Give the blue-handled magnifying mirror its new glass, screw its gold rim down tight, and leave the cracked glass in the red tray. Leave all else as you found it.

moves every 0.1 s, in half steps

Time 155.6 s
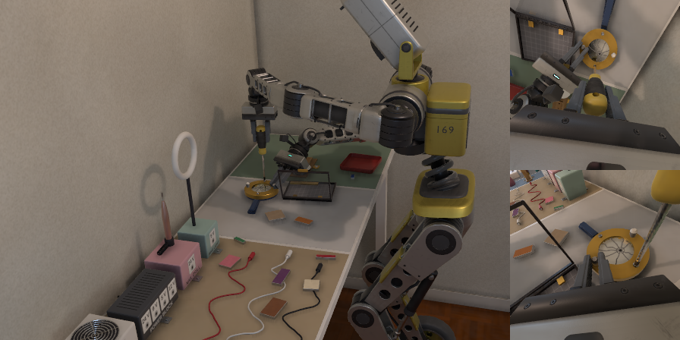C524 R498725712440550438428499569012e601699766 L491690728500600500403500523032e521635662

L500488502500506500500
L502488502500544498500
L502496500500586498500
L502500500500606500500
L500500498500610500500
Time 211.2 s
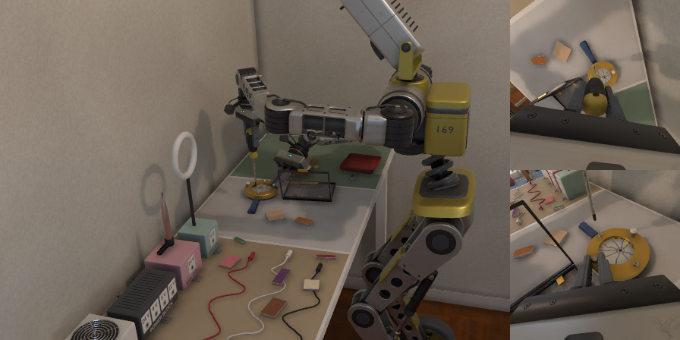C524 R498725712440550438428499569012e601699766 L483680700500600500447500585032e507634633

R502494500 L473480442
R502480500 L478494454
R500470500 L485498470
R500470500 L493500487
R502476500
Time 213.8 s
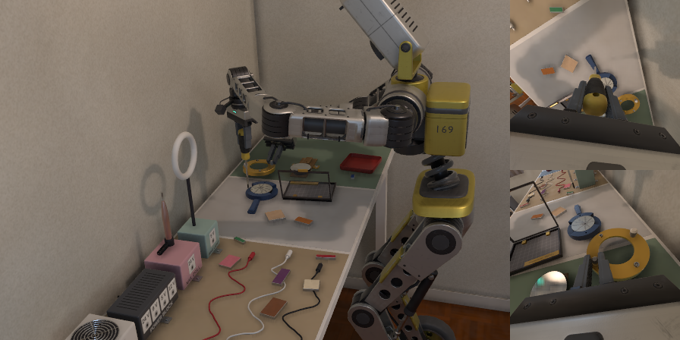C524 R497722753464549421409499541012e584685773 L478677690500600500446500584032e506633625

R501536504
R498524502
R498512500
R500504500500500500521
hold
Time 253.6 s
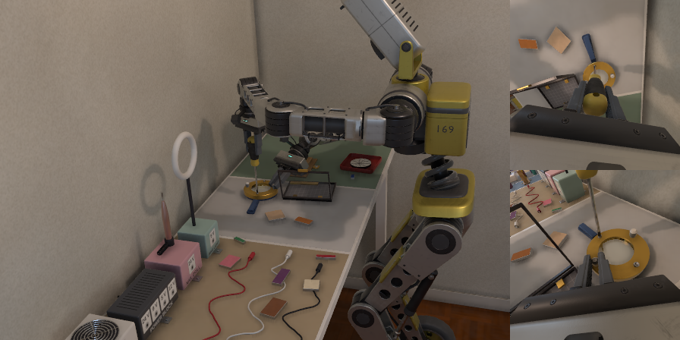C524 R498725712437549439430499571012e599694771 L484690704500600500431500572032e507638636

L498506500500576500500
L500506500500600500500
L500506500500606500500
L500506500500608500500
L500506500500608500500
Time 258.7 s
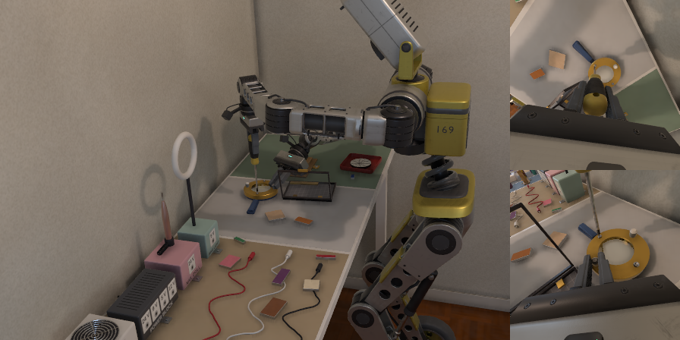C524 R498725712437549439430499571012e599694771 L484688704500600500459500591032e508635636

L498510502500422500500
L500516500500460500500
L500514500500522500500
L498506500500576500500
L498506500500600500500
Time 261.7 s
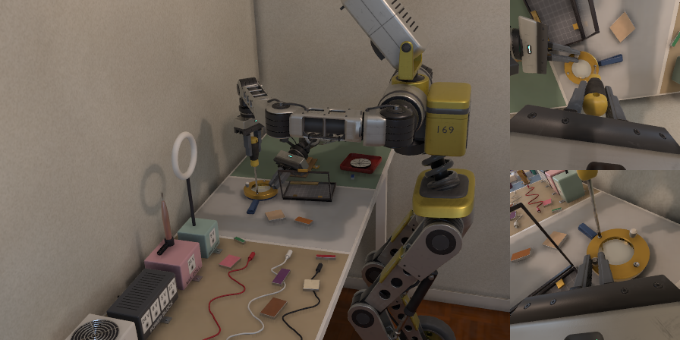C524 R498725712437549439430499571012e599694771 L484690704500600500433500426032e507638636

L498496500
L498490500500494500500
L498490498500454500500
L500496498500412498500
L500500500500394498500
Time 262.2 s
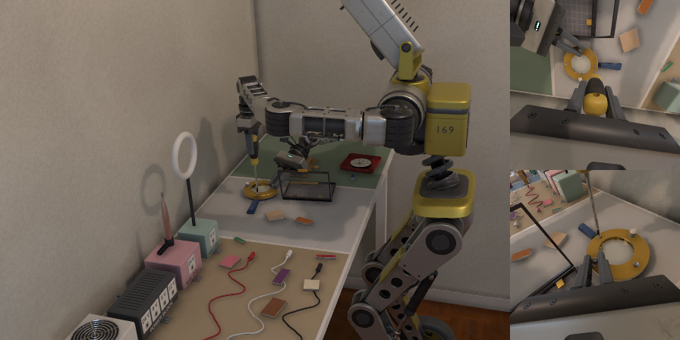C524 R498725712437549439430499571012e599694771 L484689704500600500471500404032e507637636

L498500500500390500500
L500500500500390500500
L500500500500390500500
L500502500500388500500
L500502500500388500500
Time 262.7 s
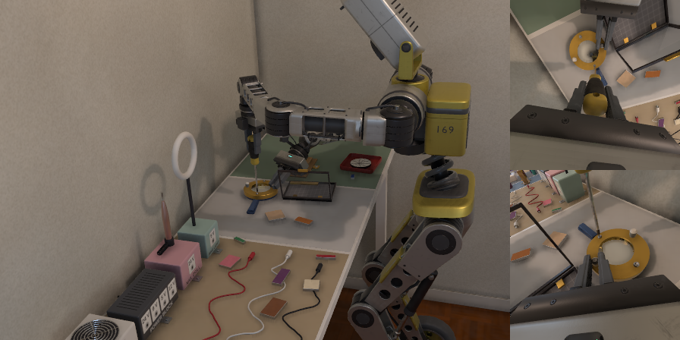C524 R498725712437549439430499571012e599694771 L484689703500600500568500427032e507637635

L498502500500390500500
L498500502500390500500
L500500502500388500500
L500500502500388500500
L500502500500390500500
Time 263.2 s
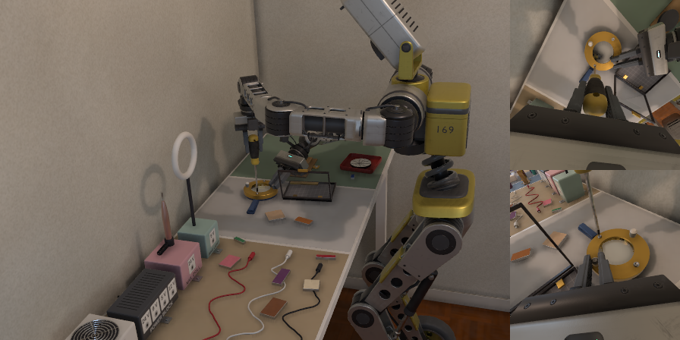C524 R498725712437549439430499571012e599694771 L485688704500600500598500522032e507637636

L498502502500390500500
L498500502502388500500
L498500502502388500500
L498502500500390500500
L498502500500390498500
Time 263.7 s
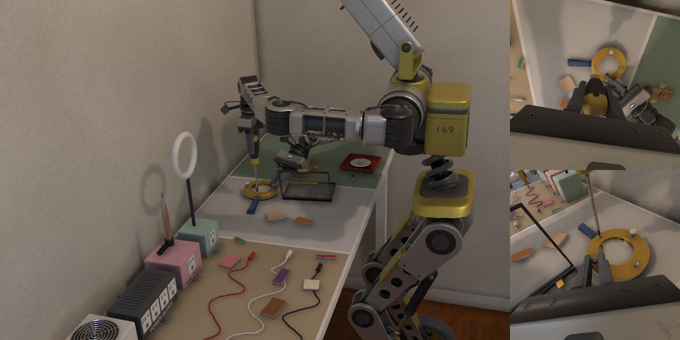C524 R498725712437549439430499571012e599694771 L485689704500600500531500595032e507637636

L498500502500390498500
L496500501500388500500
L498502500498388500500e502490500
L498504500500394500500
L498510502500422500500
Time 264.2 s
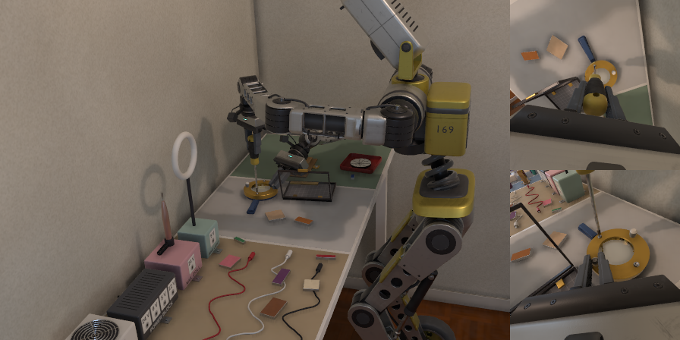C524 R498725712437549439430499571012e599694771 L484689704500600500436499577032e507635636

L498516500500462498500
L498512500500522498500
L500506500500576500500
L500506500500602500500
L500506500500606500500
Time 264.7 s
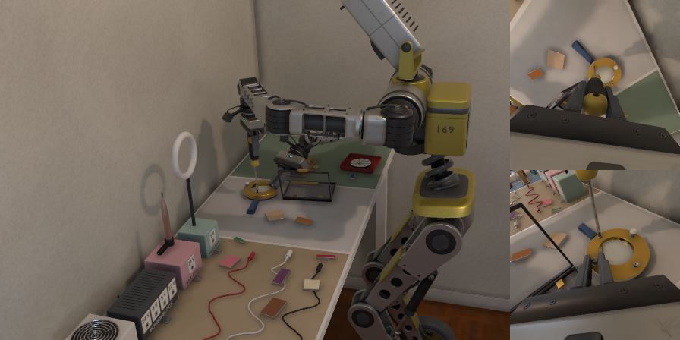C524 R498725712437549439430499571012e599694771 L484690704500600500477500597032e507636636

L500506500500606500500
L500506500500606500500
L500506500500606500500
L500506500500608498500
L498506498500608498500
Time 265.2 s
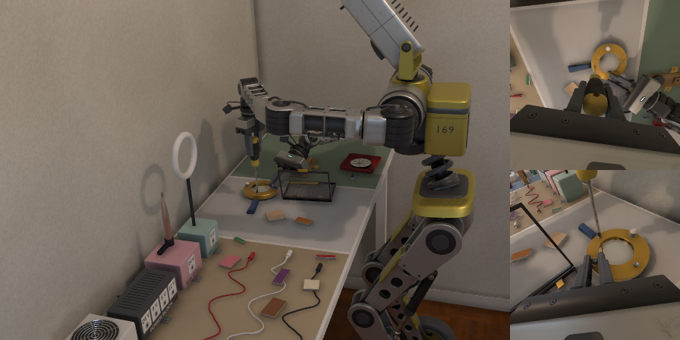C524 R498725712437549439430499571012e599694771 L485690704500600500568500573032e507637636

L500506498500606498500
L500506498500606500500
L500506500500606500500
L498506500500606498500
L498506500500608498500
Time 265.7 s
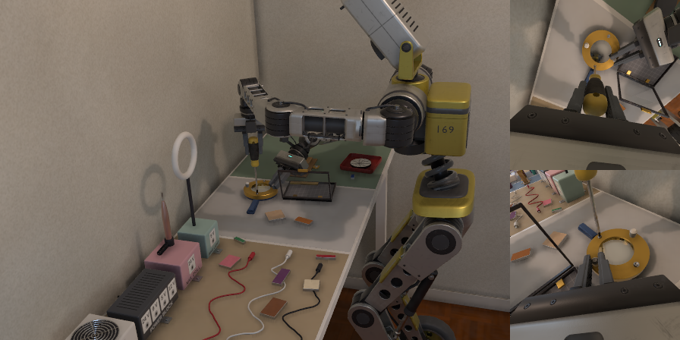C524 R498725712437549439430499571012e599694771 L484690704500600500599500484032e507637635

L498506500500608498500
L498506500500606500500
L498506500500606500500
L498506500500608498500
L498506500500608498500
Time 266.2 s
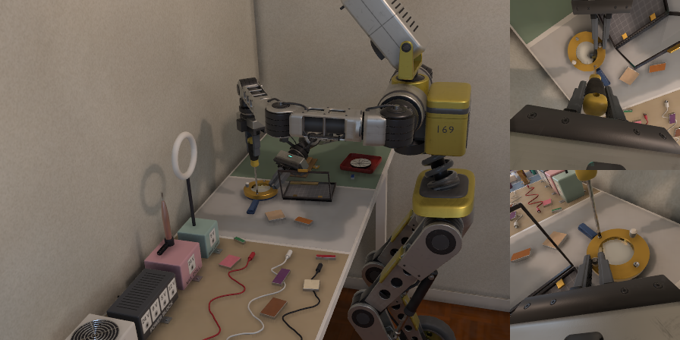C524 R498725712437549439430499571012e599694771 L484690704500600500541500409032e507638636

L498506500500606500500
L498506500500606500500
L498506500500606500500
L498506500498606500500
L498506500498600500500
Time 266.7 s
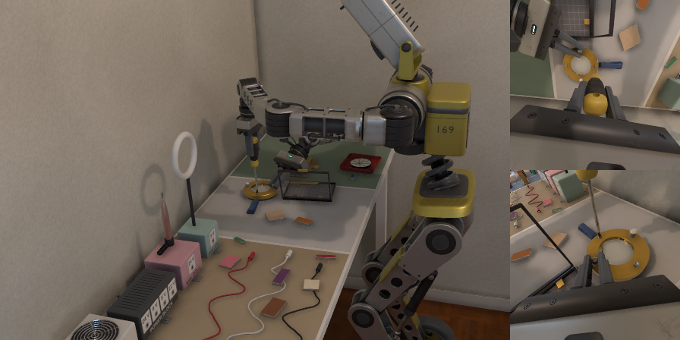C524 R498725712437549439430499571012e599694771 L484690704500600500448500415032e507638636

L498506500500564500500
hold
hold
hold
L498496500
L498490500498494500500
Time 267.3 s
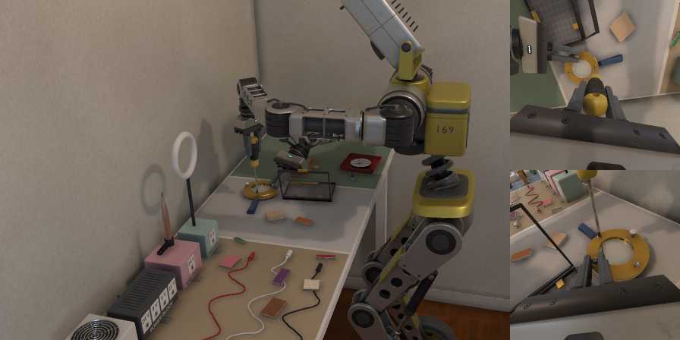C524 R498725712437549439430499571012e599694771 L484690704500600501433500426032e507638636

L500490500498456498500
L500496500500414498500
L498500500502394500500
L500500500500390500500
L500500500500388500500
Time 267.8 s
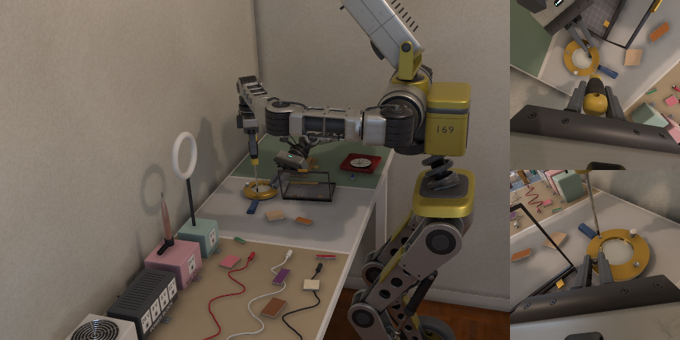C524 R498725712437549439430499571012e599694771 L484689704500600500512500401032e507637636

L500500500500388500500
L498502498500390500500
L500502500500390500500
L500500500500388500500
L500500500500388500500
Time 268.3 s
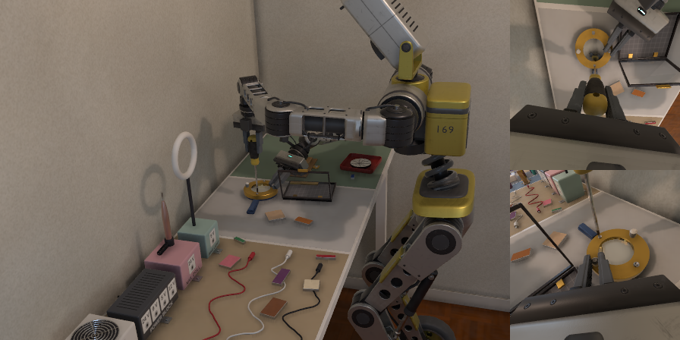C524 R498725712437549439430499571012e599694771 L485689703500600500592500461032e507637635

L498502502500390500500
L498502502500390500500
L500500502500388500500
L500500502500388500500
L498502502500390500500
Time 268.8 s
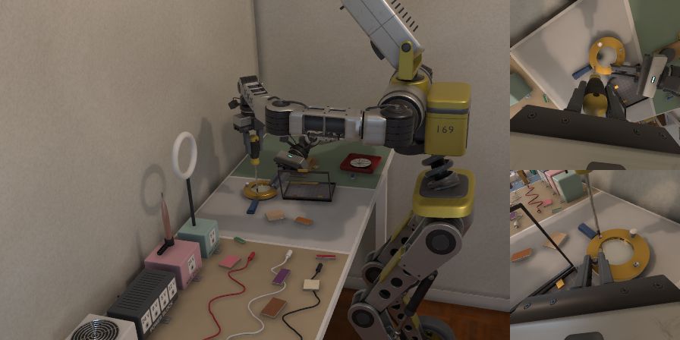C524 R498725712437549439430499571012e599694771 L485689704500600500580500560032e507637636

L498502500500390500500e500490502
L498500500500388500500
L498500502500388500500
L498502502500390500500
L498502500500390500500
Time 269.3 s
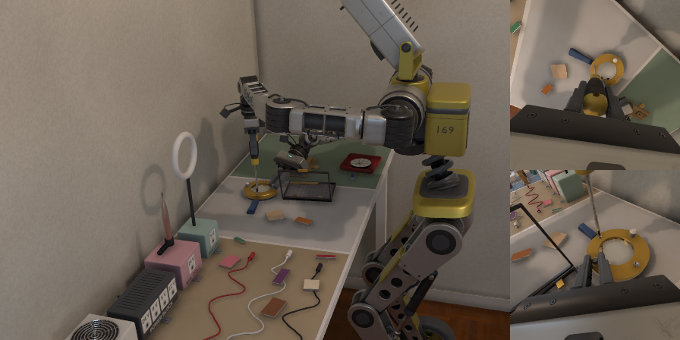C524 R498725712437549439430499571012e599694771 L485689704500600500500500600032e508635636

L496500501500390500500
L496502501500394500500
L498512502500422500500
L500520500500460498500
L500516500500524498500
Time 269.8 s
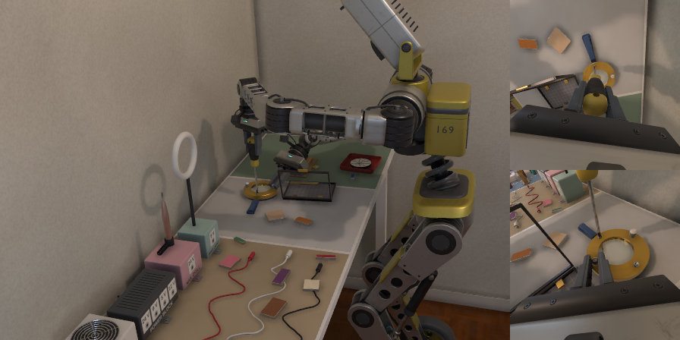C524 R498725712437549439430499571012e599694771 L484690704500600500431500572032e508635636

L500512500500578500500
L500512500500604500500
L500512500500610500500
L500512498500610500500
L500512498500610498500
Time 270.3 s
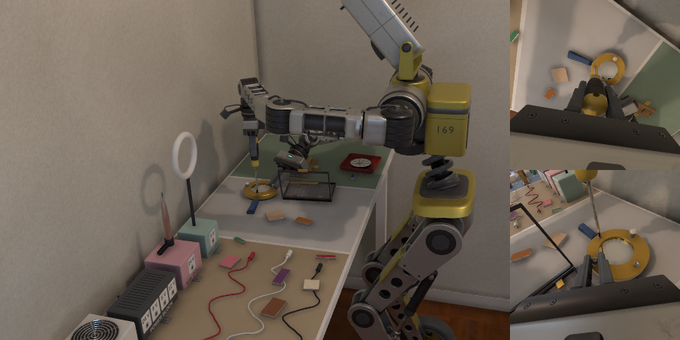C524 R498725712437549439430499571012e599694771 L485690704500600500519500598032e507636636

L498512498500610498500
L500512500500610498500
L500512498500610500500
L500512498500610500500
L498512498500610498500
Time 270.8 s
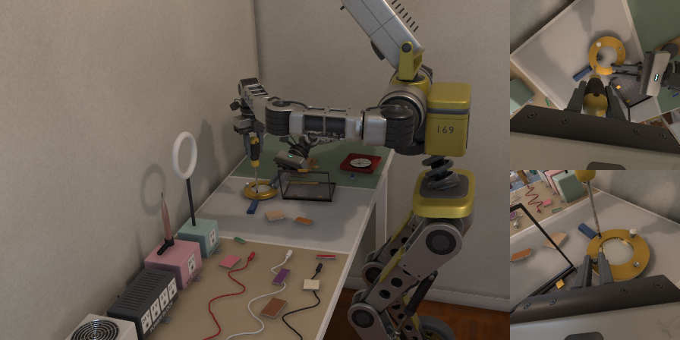C524 R498725712437549439430499571012e599694771 L485690704499600500593500537032e507637635

L498512500500610498500
L498512500500612498500
L500512500500612500500
L500512498500612500500
L498512498500612498500
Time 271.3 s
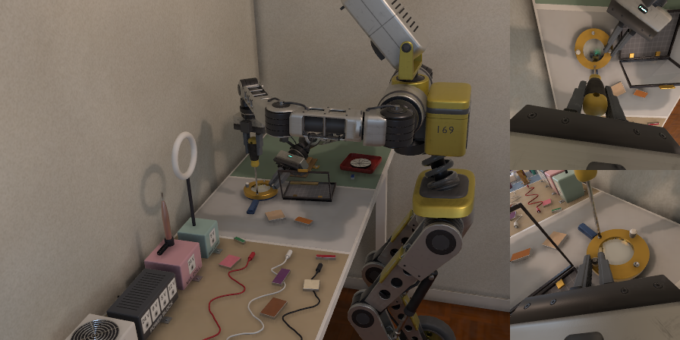C524 R498725712437549439430499571012e599694771 L484690704500600501581501441032e507637635

L498512500498612498500
L498512500498612500500
L498512500500612500500
L498512500500606498500
L498512500498568498500
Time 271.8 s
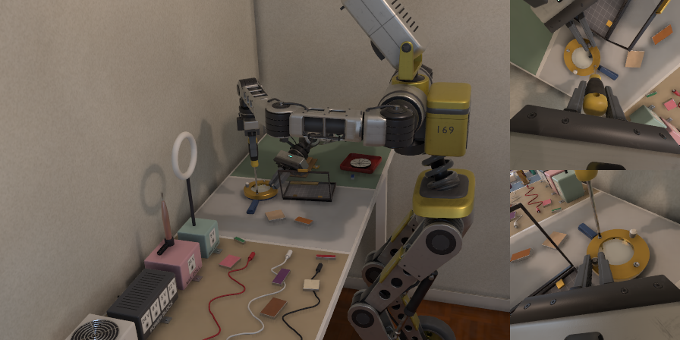C524 R498725712437549439430499571012e599694771 L484690704500600500500500400032e507638636

L500512500498528500500
hold
L498512498500506498500
L498512498
hold
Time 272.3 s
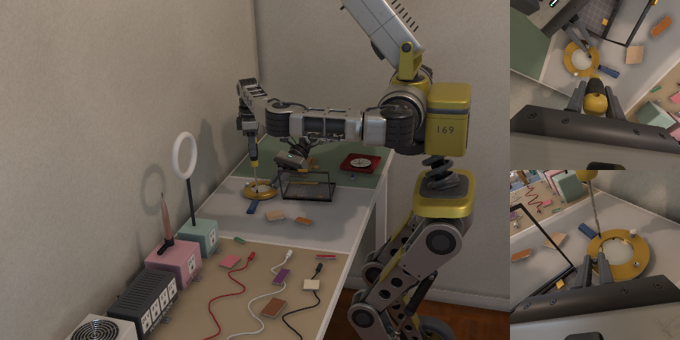C524 R498725712437549439430499571012e599694771 L484690704500600501496501400032e507638636

hold
L500506500498492500500
L500500500500478500500
L500486498500474498500
L498474500500472498500
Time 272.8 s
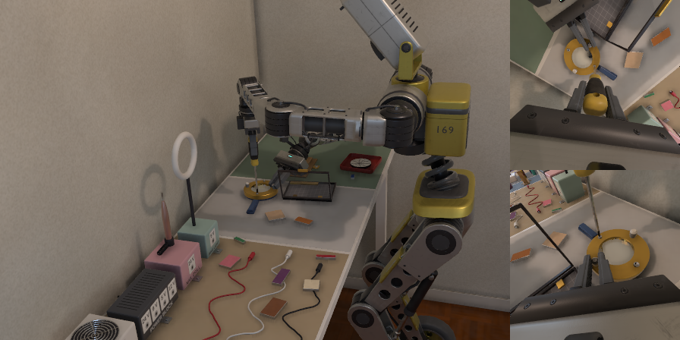C524 R498725712437549439430499571012e599694771 L484688703500600500511500401032e507637635

L500472508500446500500
L501476514500416500500
L504480518500402500500
L504484520500398500500
L504488520500398500500
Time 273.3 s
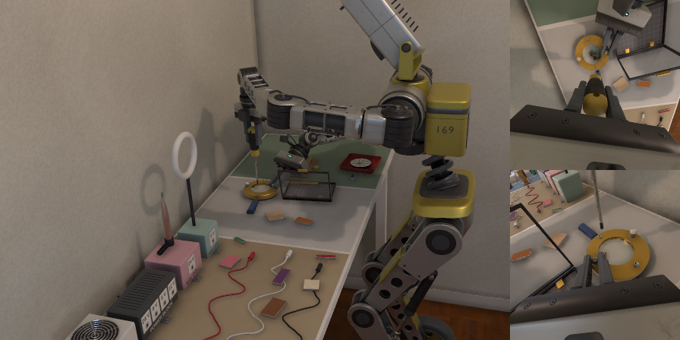C524 R498725712437549439430499571012e599694771 L485682708500600500580500440032e509634639

L503490522500396500500
L503492522500396500500
L505494523500396500500
L505494523500396500500
L503494524500396500500
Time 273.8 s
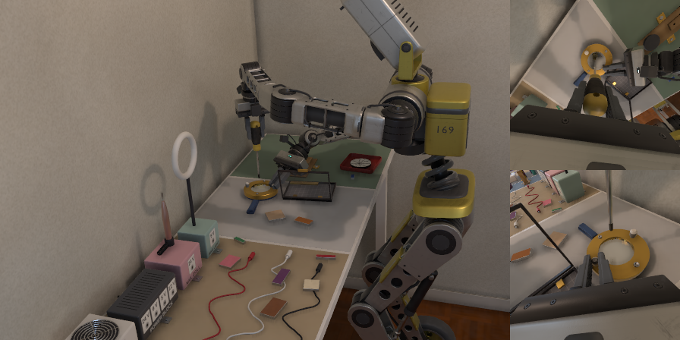C524 R498725712437549439430499571012e599694771 L487680714500600500594500533032e511632646

L503496522500398500500
L505498522500398500500
L505498523500396500500
L505500523500396500500
L503500522500396500500
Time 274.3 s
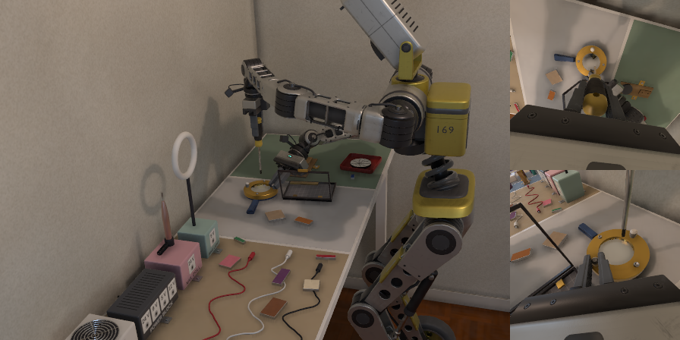C524 R498725712437549439430499571012e599694771 L488679720500600500526500597032e515631653

L503502522500396500500
L505504523500396500500
L505504522500396500500
L505506522500396500500
L502508520500398500500
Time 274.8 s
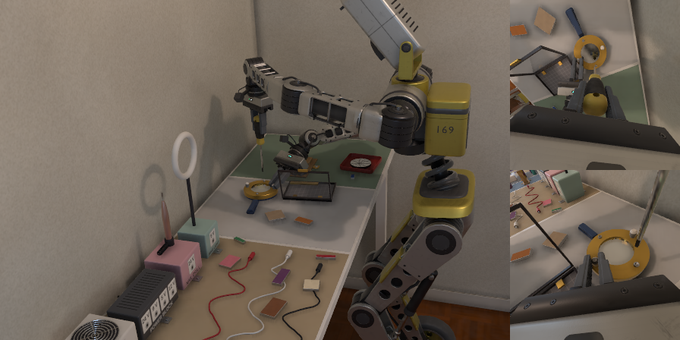C524 R498725712437549439430499571012e599694771 L490680726500600500434500575032e519631660

L501512516500408500500
L501514512500420500500
L502514508500442500500
L500512502500466500500
L500506500500484500500
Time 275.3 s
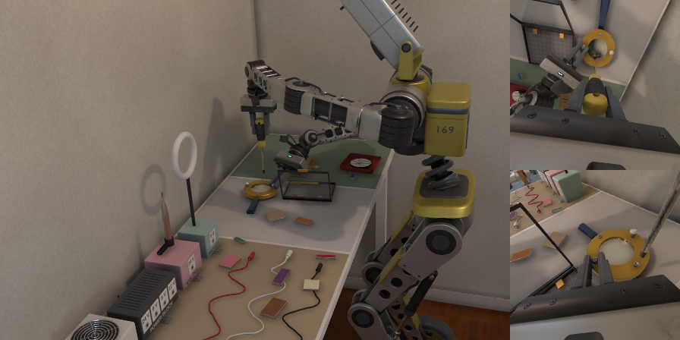C524 R498725712437549439430499571012e599694771 L490683728500600500404500529032e521633663

L498502500
hold
hold
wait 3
L498510500
L498518498
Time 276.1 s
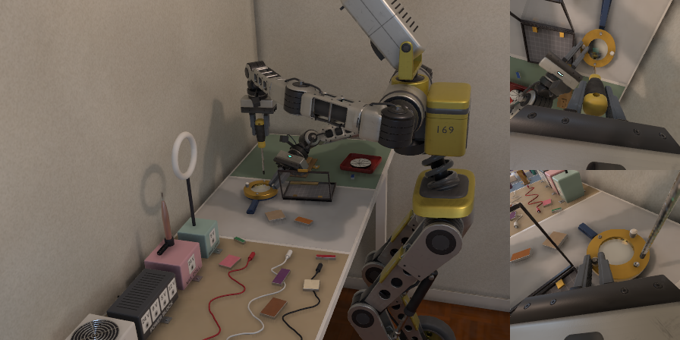C524 R498725712437549439430499571012e599694771 L490685728500600500404500529032e521633663

L498522498
L498522498
L500522498
L498520500500506500500
L498514502500542500500
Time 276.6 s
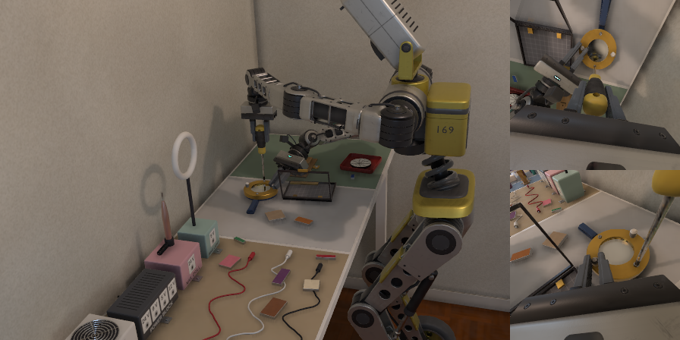C524 R498725712437549439430499571012e599694771 L490689727500600500406500534032e520636662

L500508502500582500500
L500508502500602500500
L500508500500604498500
L500508500500604498500
L500508500500604500500
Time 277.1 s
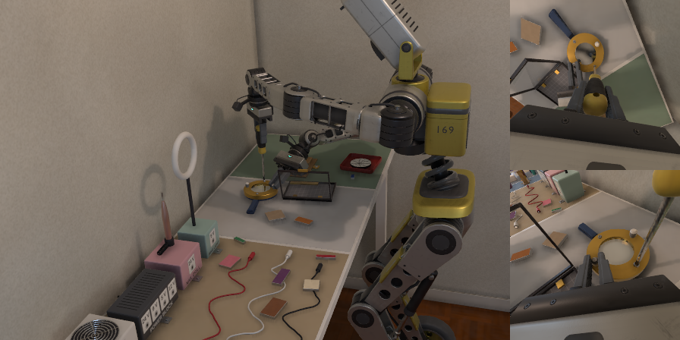C524 R498725712437549439430499571012e599694771 L490689727500600500471500596032e520636662

L500508500500604500500
L500508500500604498500
L500508500500604498500
L500508500500606500500
L500508500500606500500
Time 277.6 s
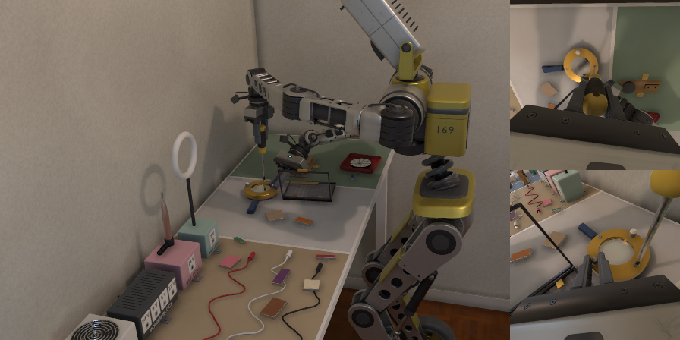C524 R498725712437549439430499571012e599694771 L491689727500600500563500578032e520636661

L500508500500604498500
L500508498500604498500
L500508498500604500500
L498506498500604500500
L498506500498604498500
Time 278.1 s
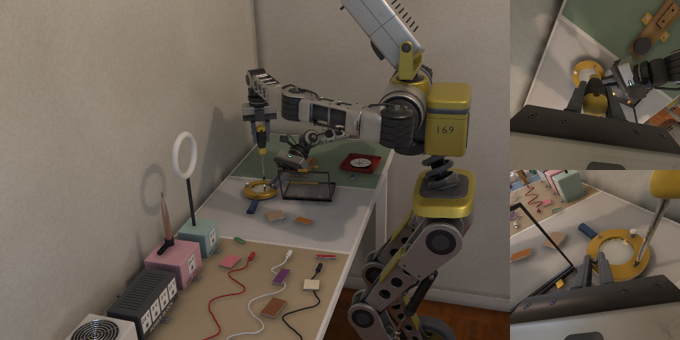C524 R498725712437549439430499571012e599694771 L490690727500600501600500493032e519637660

L498506500498604498500
L498508500500604500500
L498506498500604500500
L498506500500604500500
L496506501498604498500
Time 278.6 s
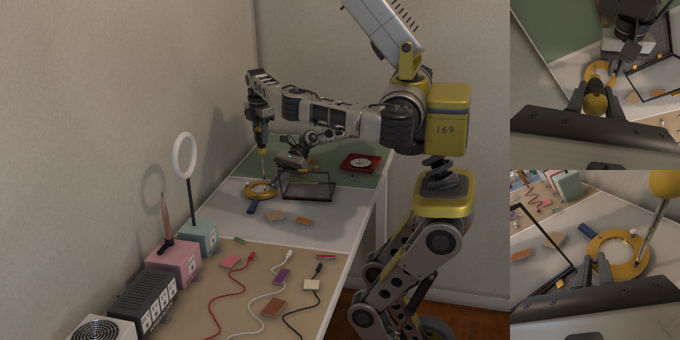C524 R498725712437549439430499571012e599694771 L490690727500600501550500414032e519637660

L496506501498604498500
L498506500500604500500
L498506500500604500500
L498506502500604500500
L498506502498598500500
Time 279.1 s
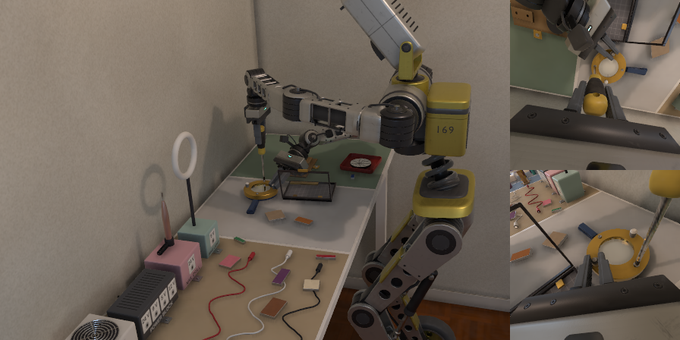C524 R498725712437549439430499571012e599694771 L490690727500600500458500409032e520637661

L498506502500562500500
L498506500500522500500
hold
hold
L498498500
L498490500500492500500
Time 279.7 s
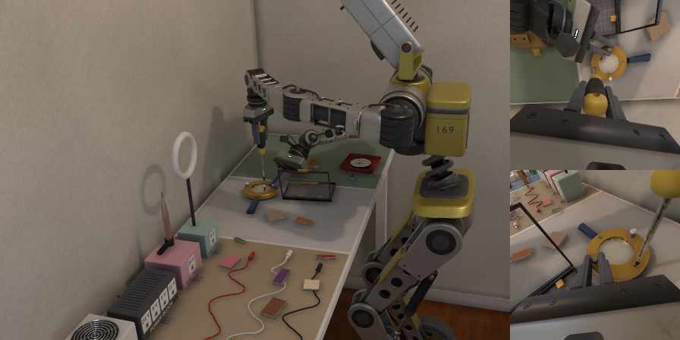C524 R498725712437549439430499571012e599694771 L490690727500600500442500419032e520637662

L500488500500454500500
L500494500500412500500
L500500500500394500500
L500502500500390498500
L500500500500388498500
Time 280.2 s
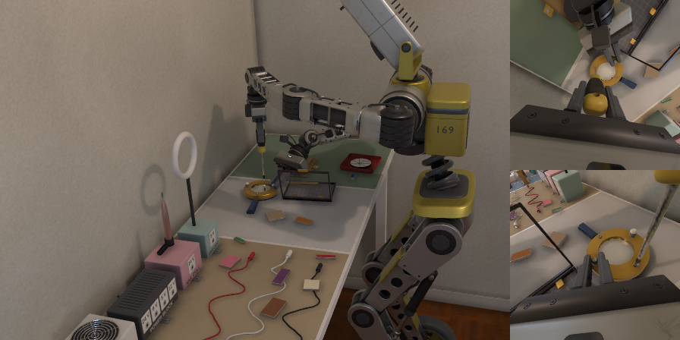C524 R498725712437549439430499571012e599694771 L490688727500600500513500401032e520636661

L500500500500388500500
L500502500500390500500
L500502500500390500500
L500502500500390500500
L500500500500388500500
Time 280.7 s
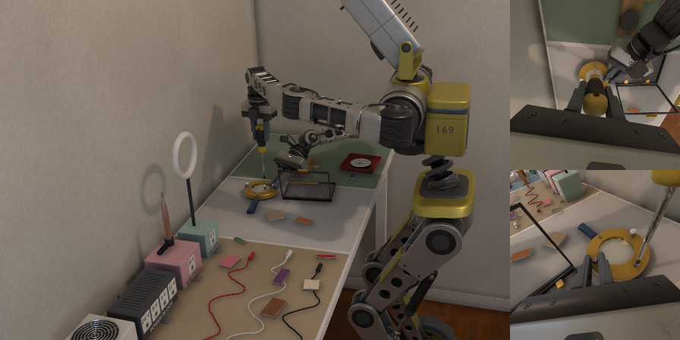C524 R498725712437549439430499571012e599694771 L491688727500600500592500461032e520636661

L500500500500388500500
L500500502500390500500
L498502502500390500500
L498502502500388500500
L498500502500388500500
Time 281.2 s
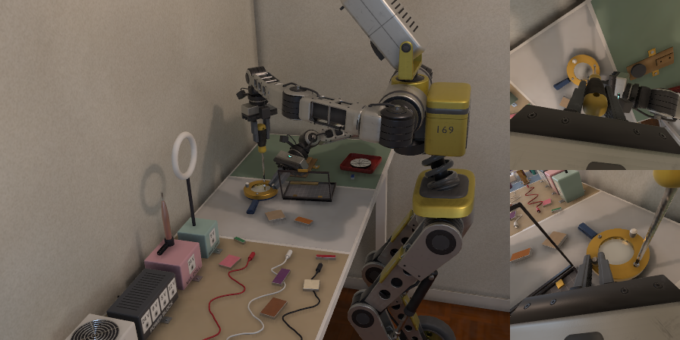C524 R498725712437549439430499571012e599694771 L491688727500600500579500561032e520636661

L498500502500390500500
L500500502500390500500
L500500502500390500500
L498500500500388498500
L496502501500388498500
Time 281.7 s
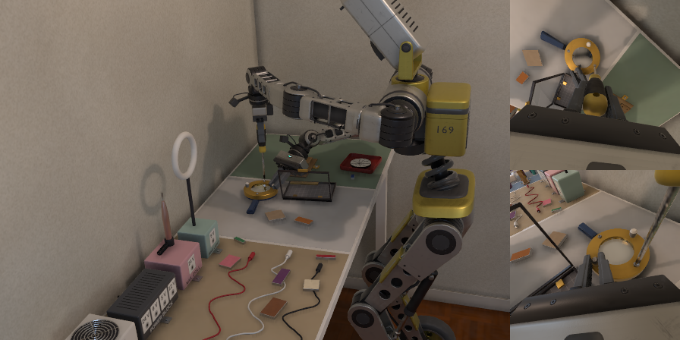C524 R498725712437549439430499571012e599694771 L491688727500600500488500599032e520635662

L496502501500390500500
L498502500500396500500
L498508500500422500500
L498516502500460500500
L500514502500522500500
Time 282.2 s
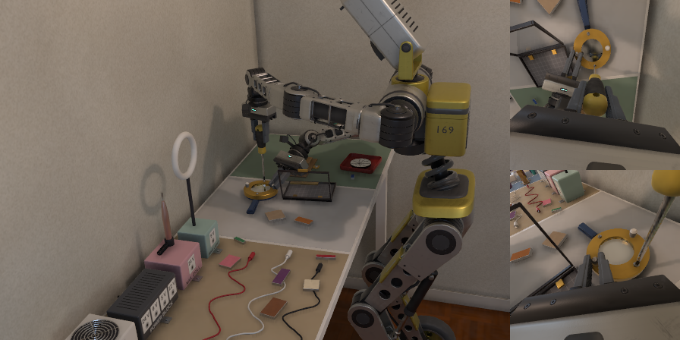C524 R498725712437549439430499571012e599694771 L490690727500600500422500562032e520636662

L500506500500576500500
L500506500500600500500
L500506500500606498500
L500506500500608500500
L500506500500608500500
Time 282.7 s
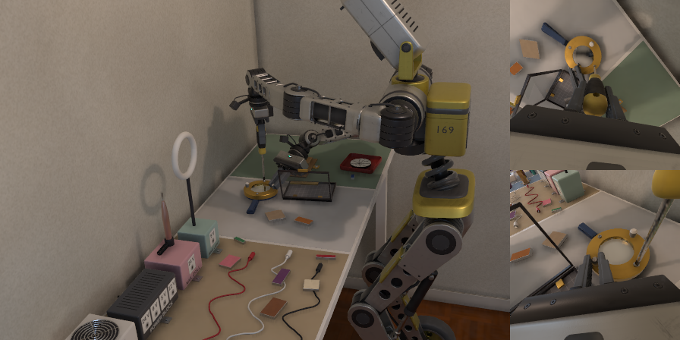C524 R498725712437549439430499571012e599694771 L491690727500600500494500600032e520636662

L500506500500606498500
L500506500500606498500
L500506498500608500500
L500506498500608500500
L500506498500606498500
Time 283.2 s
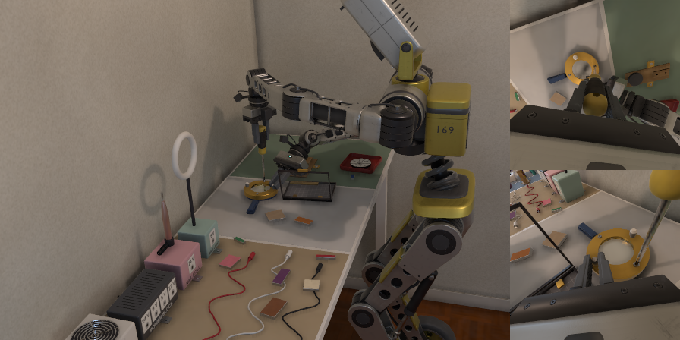C524 R498725712437549439430499571012e599694771 L491690727500600500580500560032e519636661

L498506498500606498500
L498506498500608498500
L498506498500608500500
L498506500500606500500
L498506500500606498500
